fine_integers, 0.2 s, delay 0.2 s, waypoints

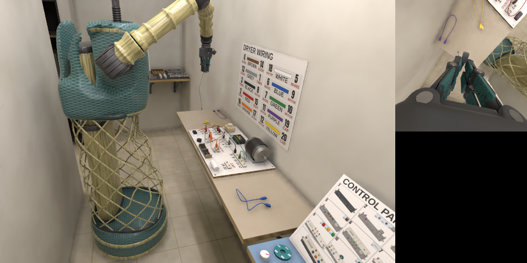R 539 365 1198, 0 0 -100, -83 -56 0, 11. Base. Camera 442 -1426 1589, 3 89 -45, 100 -2 3
53919,36451,119804,27744,-14685,26,1140,0,0,0

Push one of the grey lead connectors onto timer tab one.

55824,29093,112943,27749,-14687,16,921,-1,6,-1
